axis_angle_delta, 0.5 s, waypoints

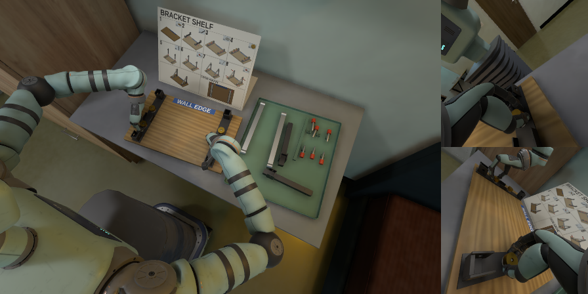R 491 -123 37, 0 0 -100, 62 79 0, 19, tips 12 24 104, 20 54 105, 6 55 105. L 448 193 34, 0 0 -100, 94 34 0, 9, tips 22 -25 103, 20 -45 105, 4 -49 104. Base. Camera 235 -332 833, 31 22 -92, 46 -89 -5

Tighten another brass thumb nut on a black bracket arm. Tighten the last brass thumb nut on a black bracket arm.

right position: 0.1 0.0 -0.1; rotation: 0.01 0.02 -1.00 4.5; gripper: 0.4; thumb: 0.2 2.3 -0.9; index: -0.2 -1.1 -0.4; middle: -0.1 -1.3 -0.6
left position: 0.1 -0.3 0.0; rotation: 0.15 -0.05 0.99 2.7; gripper: 0.0; thumb: -0.5 -2.2 -0.8; index: -0.3 1.3 -0.5; middle: 0.1 1.2 -0.5
base: 0.0 0.0 0.0
